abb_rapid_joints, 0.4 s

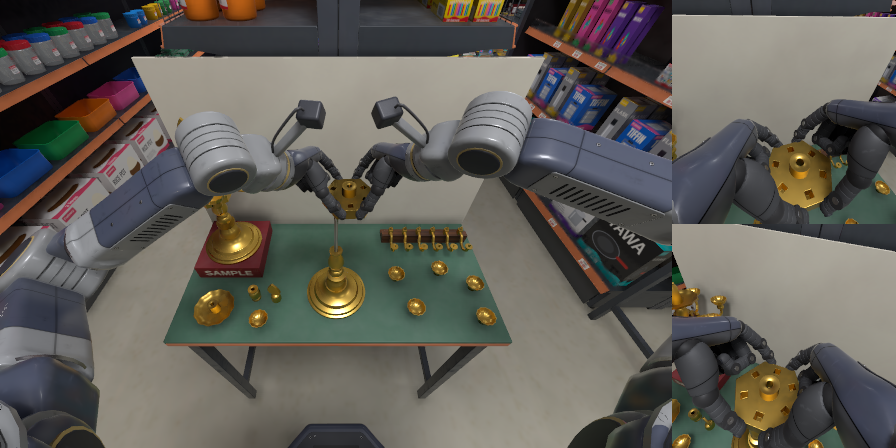R joints 47 100 -75 110 80 -60 77, 486 -42 353, -2 49 -87, 100 5 1, 55, tips 15 -1 125, 15 93 125, 6 45 63, -11 43 56, -22 42 51. L joints 33 78 -62 112 59 -78 85, 485 -6 355, 2 -61 -79, -100 -3 0, 55, tips 14 2 124, 14 -93 125, 6 -45 62, -10 -43 56, -22 -42 50. Torso joints 591. Base. Head 0 47. Camera 116 0 672, 68 0 -73, 0 -100 0
T_ROB_R: MoveAbsJ [47.1,100.2,-75.1,110.1,80.3,-60.2,77.0], vmax, fine, tool0;
T_ROB_R: g_MoveTo 55.0;
T_ROB_R: Set_thumb [15.3,-0.9,124.8];
T_ROB_R: Set_index [14.6,93.5,125.4];
T_ROB_R: Set_middle [6.4,44.7,63.2];
T_ROB_R: Set_ring [-10.6,42.7,55.7];
T_ROB_R: Set_little [-22.1,41.9,50.9];
T_ROB_L: MoveAbsJ [32.9,78.0,-62.0,111.6,58.8,-77.9,84.9], vmax, fine, tool0;
T_ROB_L: g_MoveTo 55.3;
T_ROB_L: Set_thumb [13.7,1.6,124.4];
T_ROB_L: Set_index [13.8,-92.8,125.5];
T_ROB_L: Set_middle [6.4,-44.7,62.5];
T_ROB_L: Set_ring [-9.8,-42.6,55.8];
T_ROB_L: Set_little [-21.8,-41.7,50.4];
Set_torso [590.8];
Set_base [0.0,0.0,0.0];
Set_head [-0.1,46.9];

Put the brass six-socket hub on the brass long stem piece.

T_ROB_R: MoveAbsJ [43.8,100.7,-75.9,109.6,78.4,-60.3,80.5], vmax, fine, tool0;
T_ROB_R: g_MoveTo 39.4;
T_ROB_R: Set_thumb [16.8,30.2,123.8];
T_ROB_R: Set_index [17.6,57.1,122.8];
T_ROB_R: Set_middle [6.4,44.8,63.2];
T_ROB_R: Set_ring [-10.8,42.9,55.2];
T_ROB_R: Set_little [-21.7,41.9,51.1];
T_ROB_L: MoveAbsJ [36.5,77.0,-61.2,112.6,60.8,-77.7,81.8], vmax, fine, tool0;
T_ROB_L: g_MoveTo 39.8;
T_ROB_L: Set_thumb [15.7,-33.5,123.3];
T_ROB_L: Set_index [17.0,-58.7,123.1];
T_ROB_L: Set_middle [6.4,-44.7,62.4];
T_ROB_L: Set_ring [-10.0,-42.7,55.6];
T_ROB_L: Set_little [-21.4,-41.7,50.3];
